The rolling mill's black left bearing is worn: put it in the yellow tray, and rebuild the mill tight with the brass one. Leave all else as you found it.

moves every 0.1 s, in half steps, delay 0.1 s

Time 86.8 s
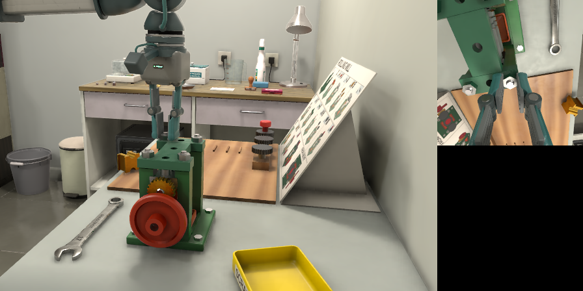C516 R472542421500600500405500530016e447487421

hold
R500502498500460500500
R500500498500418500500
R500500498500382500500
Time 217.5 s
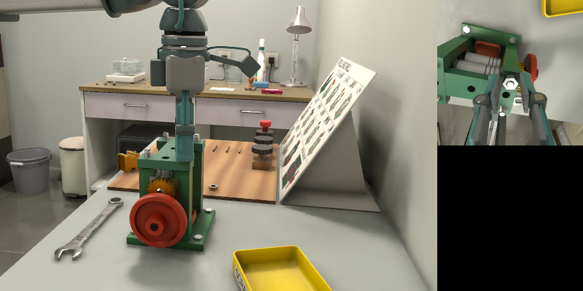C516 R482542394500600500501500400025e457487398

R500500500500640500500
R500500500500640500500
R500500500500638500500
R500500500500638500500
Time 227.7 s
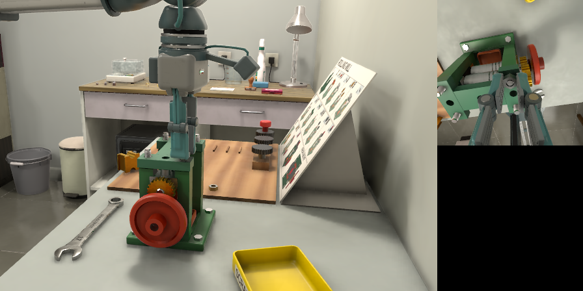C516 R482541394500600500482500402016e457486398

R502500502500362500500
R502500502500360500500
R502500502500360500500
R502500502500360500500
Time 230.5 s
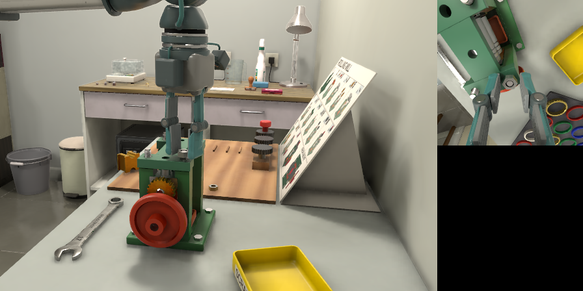C516 R482541394500600500581500442025e458486398

R500500500500638500500
R500500500500640500500
R500500500500640500500
R500500500500640500500
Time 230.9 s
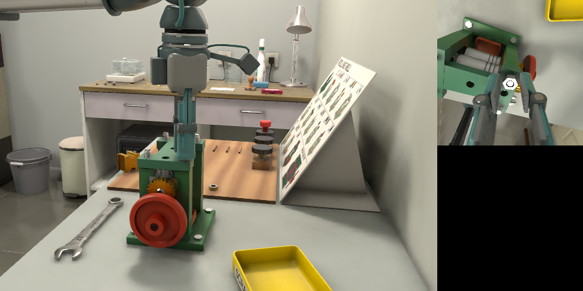C516 R482541394500600500512500401025e458486398

R500500500500640500500
R500500500500640500500
R500500500500638500500
R500500500500638500500
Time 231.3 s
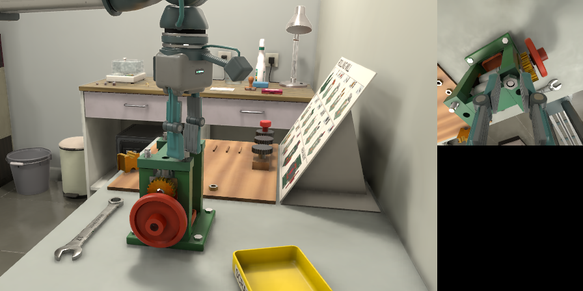C516 R482541394500600500434500425025e458486398

R500500500500640500500
R500500500500640500500
R500500500500640500500
R500500500500636500500
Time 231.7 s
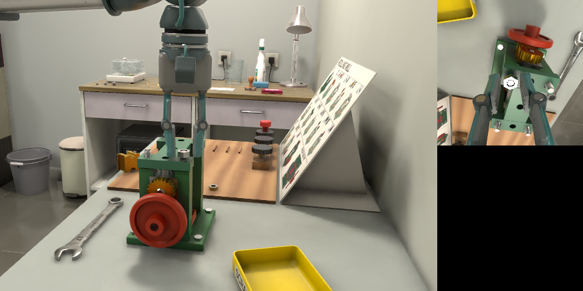C516 R482541394500600500400500498025e458486398

R500500500500624500500
R500500500500602500500
R500500500498566500500
hold
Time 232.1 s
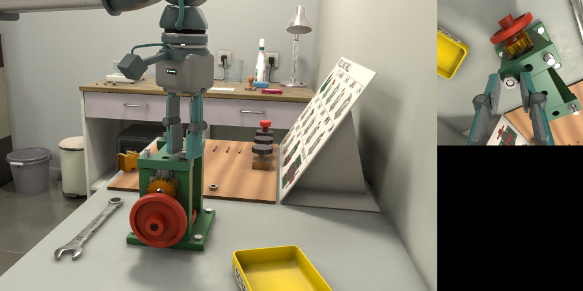C516 R482541394500600500425500567025e458486398

R500500500500510500500
R500500500500502500475
hold
hold
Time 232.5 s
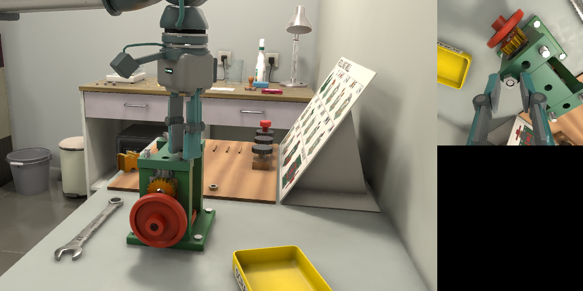C516 R482541394500600500436500577025e458486398

hold
hold
R500500500
hold
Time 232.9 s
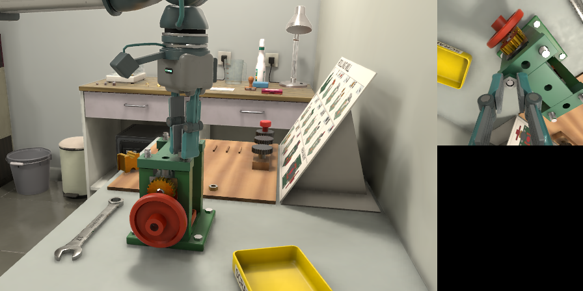C516 R482541394500600500436500577016e458486398

hold
R500500500500460500500
R500500500500420500500
R500500500500386500500
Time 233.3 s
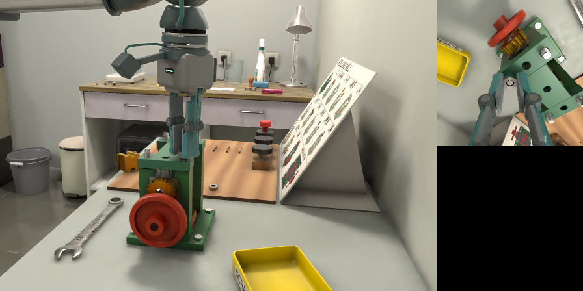C516 R482541394500600500427500569016e458486398

R500500500500374500500
R500500500500370500500
R500500500500368500500
R500500500500366500500
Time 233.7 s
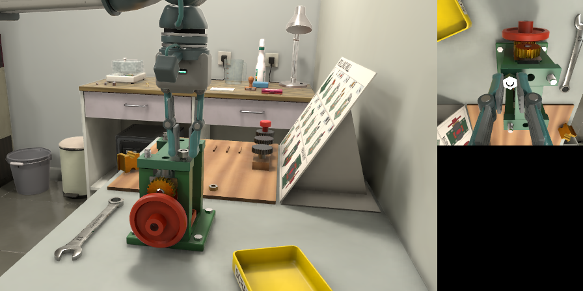C516 R482541394500600500400500501016e457486398

R502500500500366500500
R502500500500366500500
R502500500500366500500
R502500500500366500500
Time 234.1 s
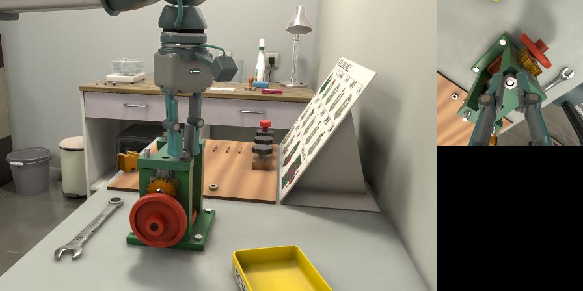C516 R482541394500600500429500429016e457486398

R502500500500368500500
R502500500500368500500
R502500500500366500500
R502500502500366500500
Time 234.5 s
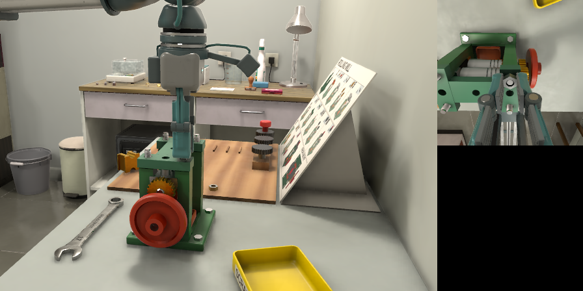C516 R482541394500600500501500400016e457486398

R502500502500366500500
R502500502500366500500
R502500502500366500500
R502500502500366500500
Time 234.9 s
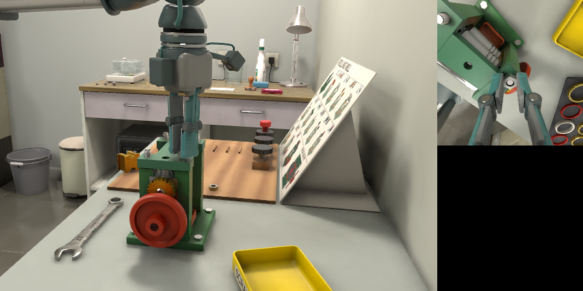C516 R482541394500600500573500431016e457486398

R502500502500368500500
R502500502500368500500
R500500502500366500500
R500500502500366500500
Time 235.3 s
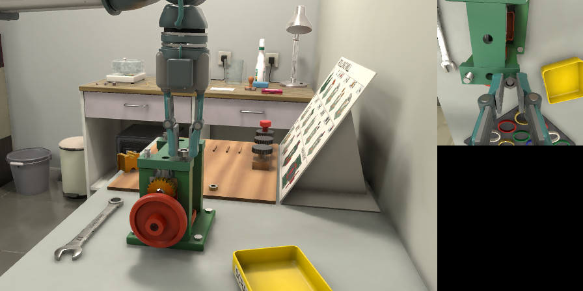C516 R482541394500600500600500503016e457486398

R500500502500368500500
R500500502500382500500
R500498502500402500500
R500496502500436500500
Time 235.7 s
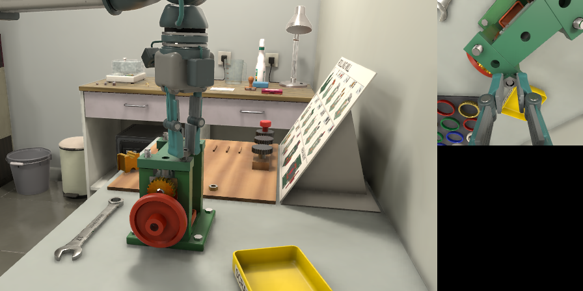C516 R482541394500600500570500571016e458486398

R500494502
R500494500
hold
R500498500
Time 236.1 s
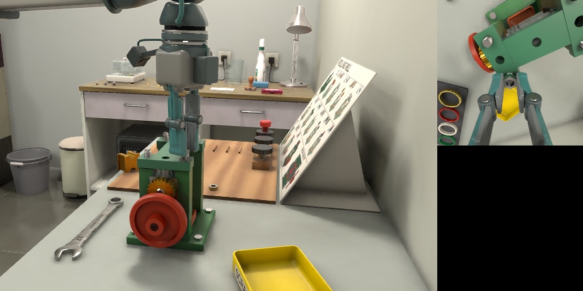C516 R482540394500600499554500584016e458485398

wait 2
R500484500
R501468504500504500500
R505454515500522500500
R512454530500546500500
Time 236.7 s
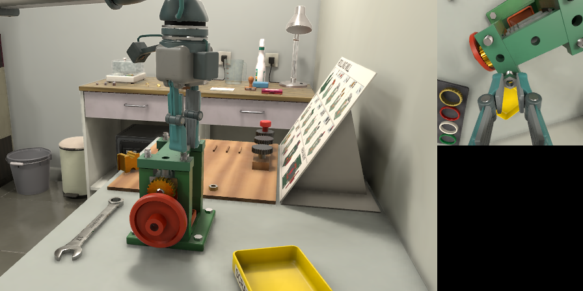C516 R482538394500600500555500583016e458483398

R520470551500576500500
R527488566500598500500
R529502578500616500500
R533508585500624500500
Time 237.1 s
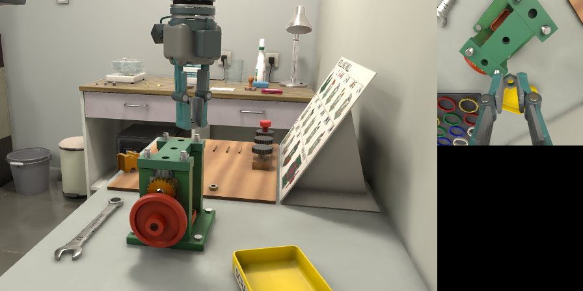C516 R485532402500600499582500557016e460478405

R533512587502628500500
R533516587502630500500
R533528587502630500500
R533542587500630500500
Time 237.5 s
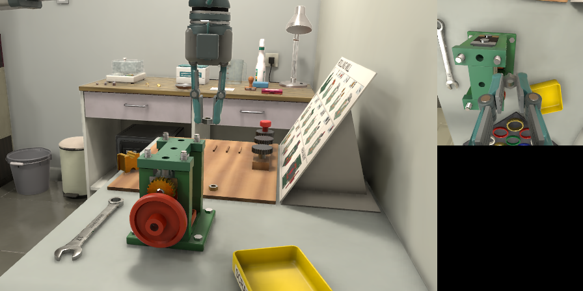C516 R491534417500600500599500486016e466479417

R532566583500626500500
R532584579500620500500
R531596576500616500500
R529602574500612500500
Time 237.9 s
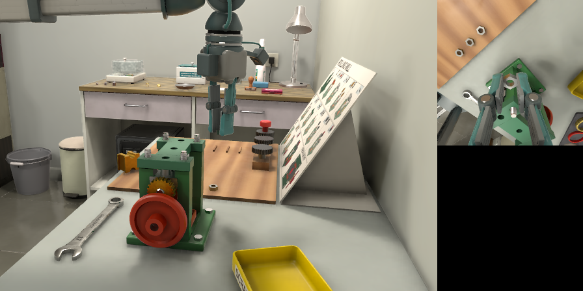C516 R497544431500600500562500422016e472488430

R525602568500604498500
R522598561500590498500
R517590544500566500500
R509580527500542500500
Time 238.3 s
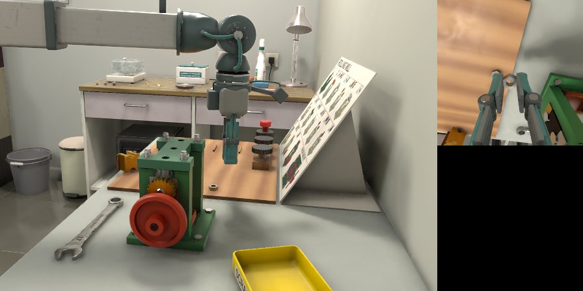C516 R501561443500600500504500400016e477504441

R504564511
R501550504
R500528500502502500500
R500514500
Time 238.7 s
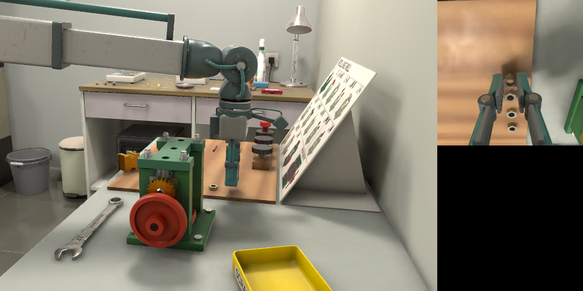C516 R503574447500600499486499401016e478514444

hold
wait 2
R500502500
R500504500
R500508500
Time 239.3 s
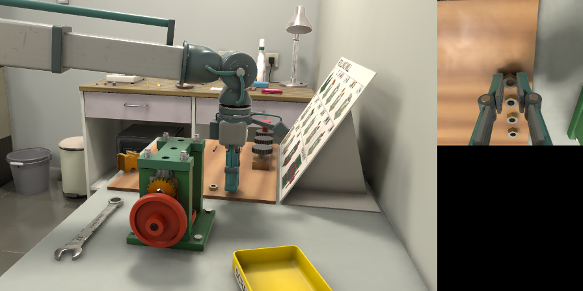C516 R503576447500600500485500401016e478516444

R500510500
hold
R500504500
hold
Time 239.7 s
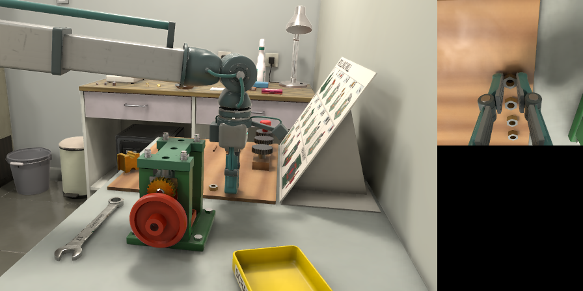C516 R503577447500600500485500401016e478517444

hold
R500504500500500500511
hold
hold
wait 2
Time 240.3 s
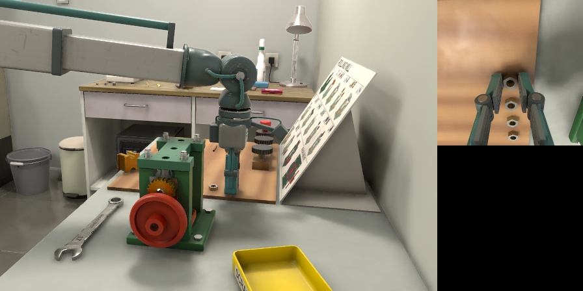C516 R503577447500600500485500401026e478517444

hold
hold
hold
R500486500
R500468498498502500500
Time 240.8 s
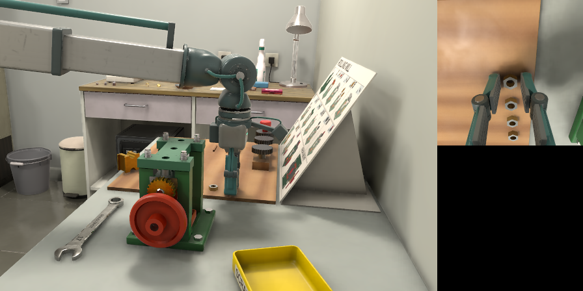C516 R503577447500600500485500401027e478517444

R495440495498508500500
R489420488500516500503
R483402475500528500500
R476392462500540500505
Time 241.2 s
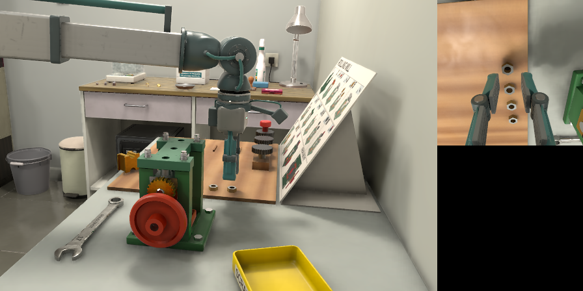C516 R502567446500600500480500402030e477510443

R473390456500550500500
R469390453500554500504
R465396448500562500500
R462406438500570500505
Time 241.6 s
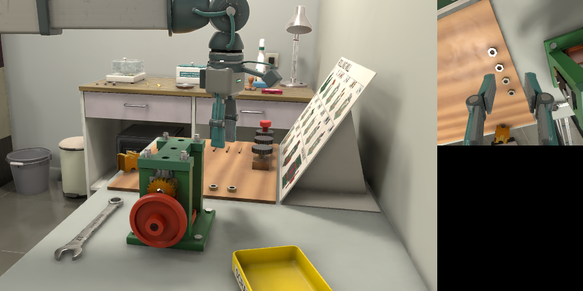C516 R497547438500600500452500412037e473493437

R453430424500586500500
R444456413500600500506
R439478404500608500500
R439492406500608500504
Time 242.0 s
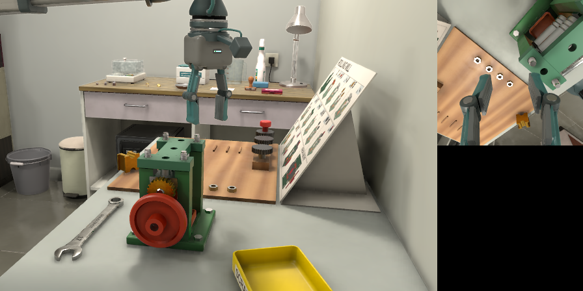C516 R488536425500600500414500448048e465482426

R447500417500596500500
R456502431500580500500
R468502451500558500500
R479500467498538500500
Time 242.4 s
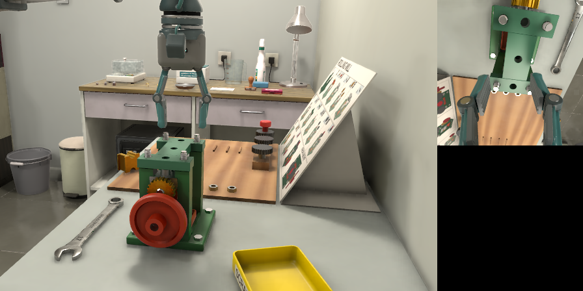C516 R479535411500600500400500501051e455481413

R488500482498520500500
hold
hold
hold
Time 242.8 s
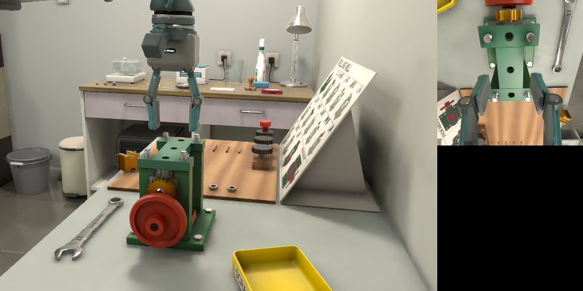C516 R477535408500600500401500514051e452481410

R500512500
R500526500
R500540500
R500546500
R500544500
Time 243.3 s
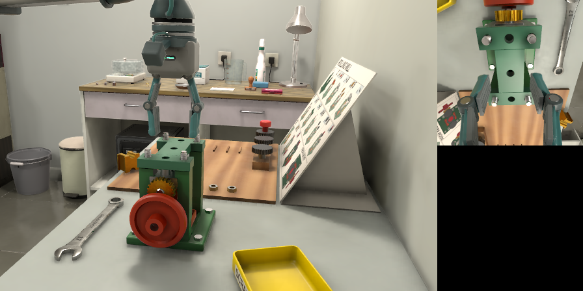C516 R477539408500600500401500514051e452484410

R500538500
R500524500
R500512500
hold
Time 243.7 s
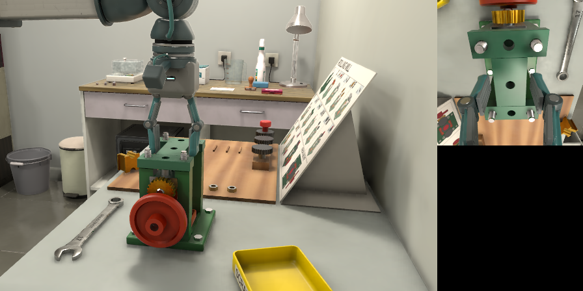C516 R477546408500600500401500514051e452490410

R500500500500500500460
R500500500500500500460
R500500500500500500460
hold
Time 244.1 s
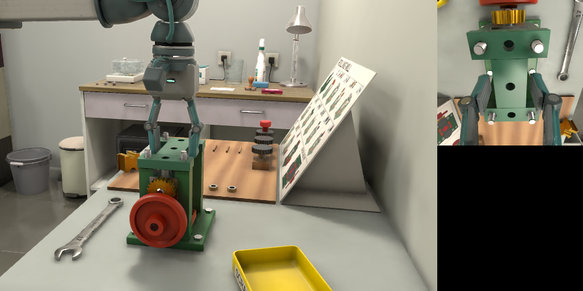C516 R477546408500600500401500514047e452490410

R500500500500500500460
R500500500500500500490
R500500500500500500490
R500500500500500500490
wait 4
R500484500
R500466500
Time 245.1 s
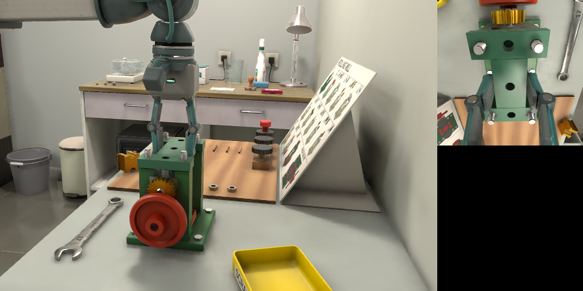C516 R477546408500600500401500514040e452490410

R500442502
R501430506
R504430532
R510444563
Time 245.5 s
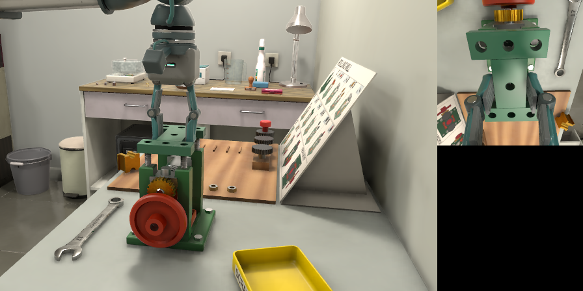C516 R477539408500600500401500514040e452484410

R513468597
R517490617
R518504627
R519512629
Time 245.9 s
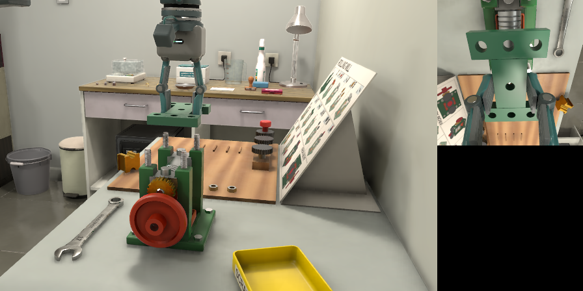C516 R479533422500600499401500514040e454478422

R518526625502502500500
R517542619
R515562609
R513578601
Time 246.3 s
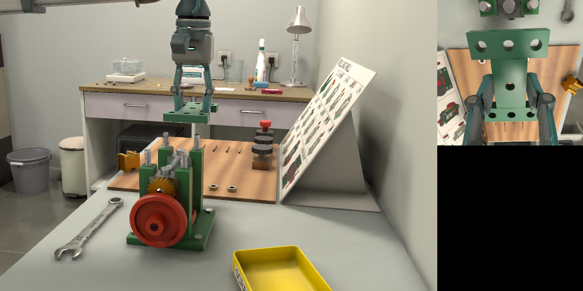C516 R483537444500600500401500515040e458482441

R512586595
R512590591
R513590589
R513590587
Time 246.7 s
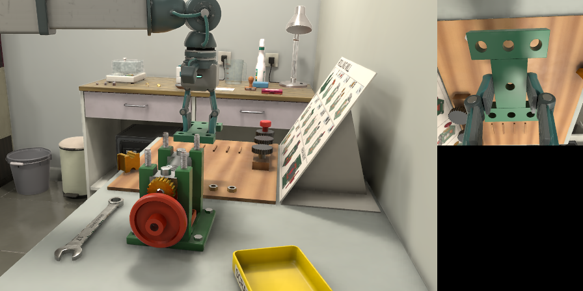C516 R485552461500600500401500515040e461496456

R510588571
R506582554
R504566530
R501548514
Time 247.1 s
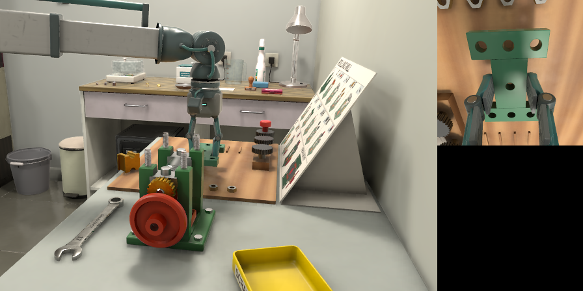C516 R488569474500600500401500515040e463510467

R501524504
hold
hold
hold
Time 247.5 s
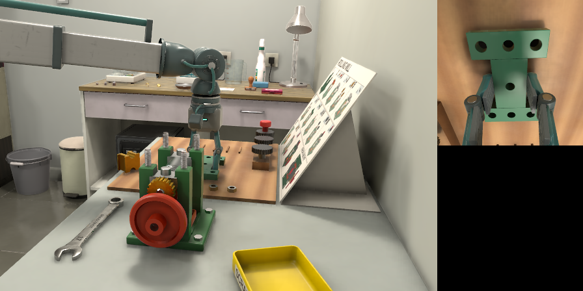C516 R488576476500600500401500515040e464516469

hold
hold
hold
R498494498
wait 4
R500498500
R498502500
R498504500
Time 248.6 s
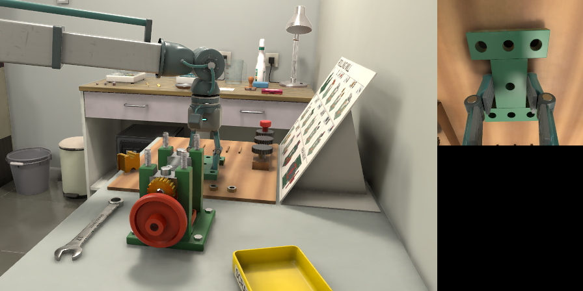C516 R488576476500600500401500515040e463516469

R498504500
R500502498
hold
hold
R500502500500500500512
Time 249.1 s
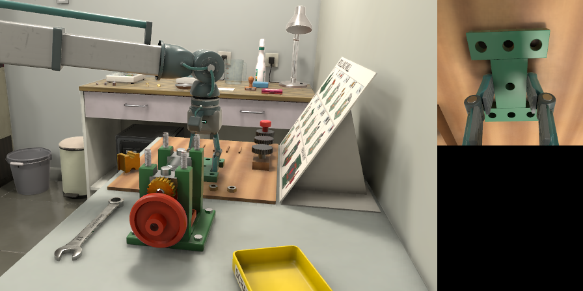C516 R487577476500600500401500515040e463517469

hold
hold
hold
hold
hold
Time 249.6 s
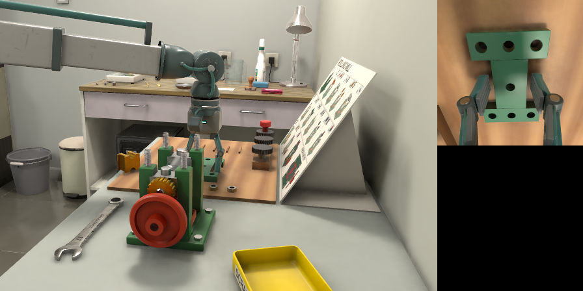C516 R487577476500600500401500515052e463517469

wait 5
R500502500
hold
hold
hold
R500482500
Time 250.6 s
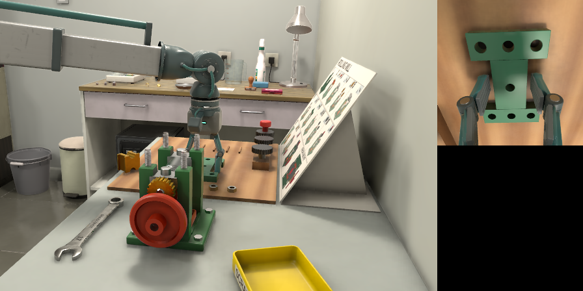C516 R487577476500600500401500515052e463518469

R499462496500498500497
R497432482500486500500
R495414462500470500494
R491408434500446500500
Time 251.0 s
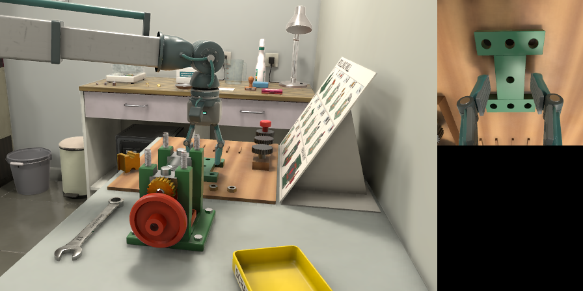C516 R487570474500600500401500510050e463513468

R487408411500428500495
R484412397500416502500
R483414391500412502495
R485416391500410500500
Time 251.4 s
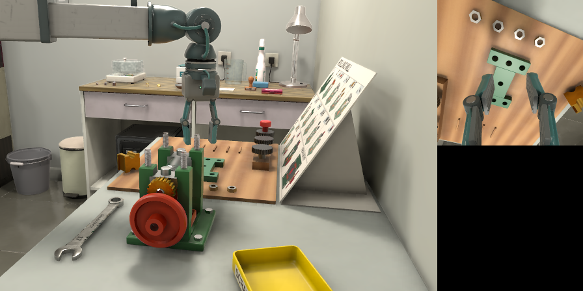C516 R485554459500600500405500469040e461499456

R485418391500410500495
R482422387498408500500
R482432383498404500496
R482454385498406500500
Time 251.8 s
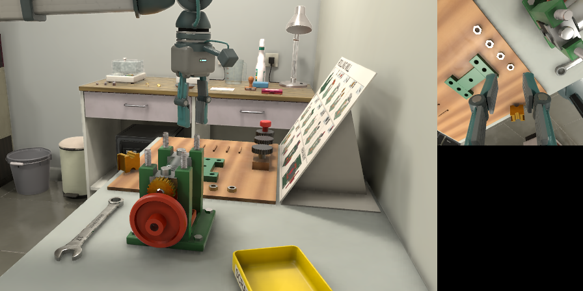C516 R482540440500600500435500424031e458486439

R486472395500414500500
R488488419500432500500
R493496444500452500500
R496498470498472500500
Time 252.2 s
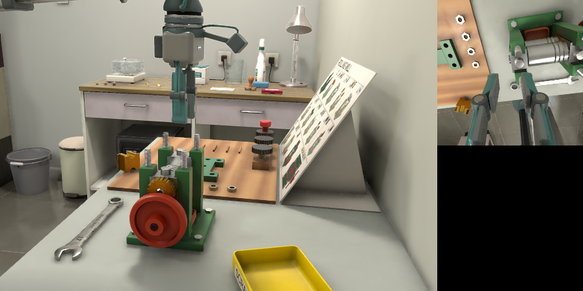C516 R479535423500600501478501403028e455481423

R499500486
R499500496
hold
hold
R500512500
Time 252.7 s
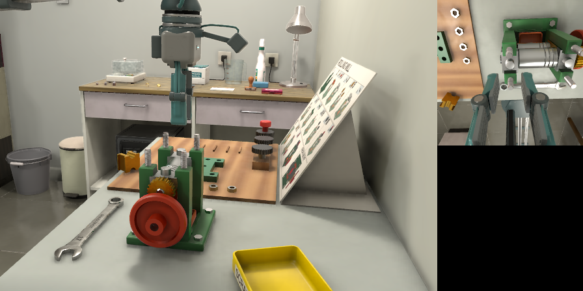C516 R479535420500600500486500401028e454480420

R500524500
R500538500
R500544500
R500546500
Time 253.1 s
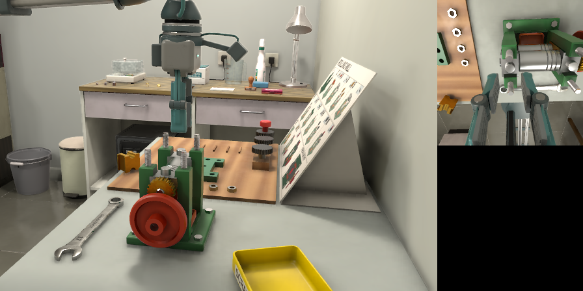C516 R479539420500600500486500401028e454483420

R500544500
R500540500
R500534500
R500522500
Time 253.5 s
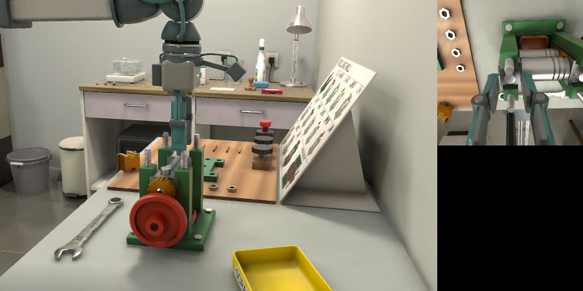C516 R479547420500600500486500401028e454490420

hold
hold
hold
R500500500500500500471
hold
